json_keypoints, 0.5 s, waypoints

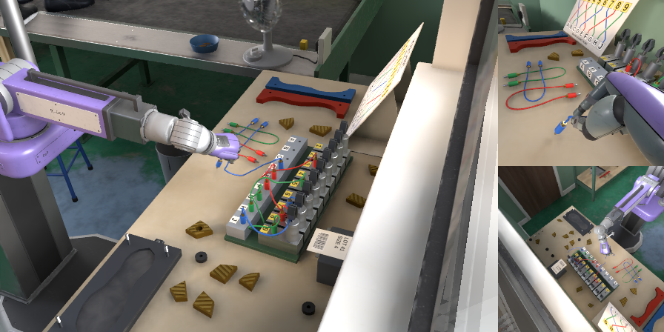R 608 169 87, -33 38 -86, 76 65 0, 0, tips 15 41 122, 18 50 119, 7 32 70, -8 29 63, -17 31 56. Base. Camera 1186 -884 962, -34 72 -61, 92 40 -4
{"arm": {"points": [647.5, 123.2, 190.7, 600.3, 162.8, 87.3, 615.4, 175.9, 87.3], "thumb": [14.8, 40.6, 121.8], "index": [18.1, 49.5, 119.2], "middle": [7.0, 32.5, 70.1], "ring": [-7.7, 28.6, 62.9], "little": [-17.2, 30.8, 55.9]}, "base": [0.0, 0.0, 0.000]}

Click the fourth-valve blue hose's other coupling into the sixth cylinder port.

{"arm": {"points": [651.5, 66.3, 147.2, 605.7, 118.9, 49.0, 622.5, 129.8, 49.1], "thumb": [17.6, 64.1, 110.4], "index": [21.9, 27.2, 107.1], "middle": [7.1, 32.4, 70.3], "ring": [-7.8, 29.2, 62.8], "little": [-16.5, 30.9, 56.5]}, "base": [0.1, -0.1, 0.000]}
